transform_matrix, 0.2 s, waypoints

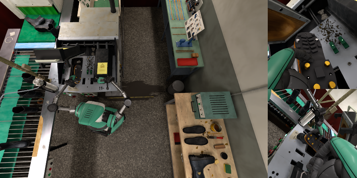R 447 70 1195, 7 26 -96, -27 94 23, 0, tips 21 44 80, 17 48 125, 7 44 74, -10 40 66, -22 38 60. L 445 501 1008, 5 5 -100, -92 -38 -7, 83, tips 17 3 125, 23 -95 126, 6 -95 126, -10 -43 56, -22 -42 51. Base. Camera 147 -431 2448, 26 6 -96, 28 -96 1
right matrix: -0.961 -0.267 0.068 0.447 -0.241 0.936 0.258 0.070 -0.132 0.231 -0.964 1.195; gripper: 0.000; thumb: 0.021 0.044 0.080; index: 0.017 0.048 0.125; middle: 0.007 0.044 0.074; ring: -0.010 0.040 0.066; little: -0.022 0.038 0.060
left matrix: 0.384 -0.922 0.050 0.445 -0.923 -0.382 0.051 0.501 -0.028 -0.066 -0.997 1.008; gripper: 0.083; thumb: 0.017 0.003 0.125; index: 0.023 -0.095 0.126; middle: 0.006 -0.095 0.126; ring: -0.010 -0.043 0.056; little: -0.022 -0.042 0.051
base: 0.000 0.000 0.000

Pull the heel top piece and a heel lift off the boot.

right matrix: -0.963 -0.261 0.071 0.446 -0.236 0.938 0.255 0.068 -0.133 0.228 -0.964 1.195; thumb: 0.022 0.045 0.081; middle: 0.006 0.043 0.074
left matrix: 0.378 -0.916 0.133 0.429 -0.917 -0.390 -0.081 0.538 0.126 -0.091 -0.988 1.030; gripper: 0.067; thumb: 0.017 -0.054 0.118; index: 0.022 -0.066 0.125; middle: 0.005 -0.069 0.122; ring: -0.011 -0.042 0.056; little: -0.021 -0.042 0.051
base: 0.000 0.001 0.000
